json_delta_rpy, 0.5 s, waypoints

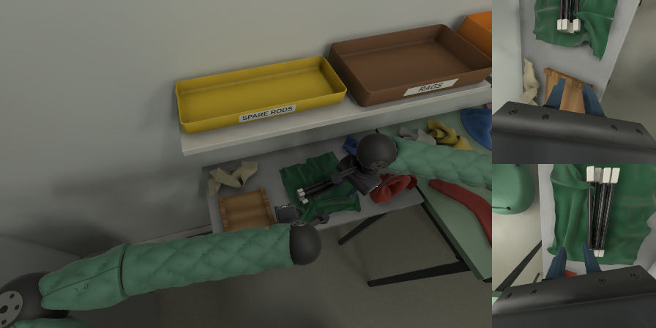R 664 -149 74, 0 0 -100, 92 38 0, 30. L 617 77 72, 53 -6 -85, -85 0 -53, 34. Base. Camera 417 211 748, 52 -9 -85, -21 -98 -3

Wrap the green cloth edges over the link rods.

{"right": {"position": {"x": -17.4, "y": -20.7, "z": -6.0}, "rotation": {"roll": -0.1, "pitch": -0.4, "yaw": 24.7}}, "left": {"position": {"x": 4.7, "y": -24.6, "z": -0.8}, "rotation": {"roll": 12.1, "pitch": 16.1, "yaw": -24.9}}, "base": {"forward": -0.1, "left": 0.0, "turn_left": 0.0}}
